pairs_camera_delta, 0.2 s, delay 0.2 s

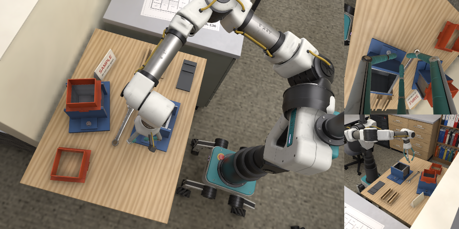R -123 84 876, -29 33 90, -90 -41 -14, 34, tips 0 -24 200, 20 12 199, -20 12 199. Base. Camera 987, 10 -35 -93

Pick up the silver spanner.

position x=-26 y=-40 z=-2 rotation rx=-6.0 ry=+5.5 rz=+18.0 grip=-1 thumb thumb_x=+0 thumb_y=+0 thumb_z=-1 index index_x=+0 index_y=+0 index_z=+0 middle middle_x=+0 middle_y=+0 middle_z=+0 | base forward=+0 left=+0 turn_left=+0.0
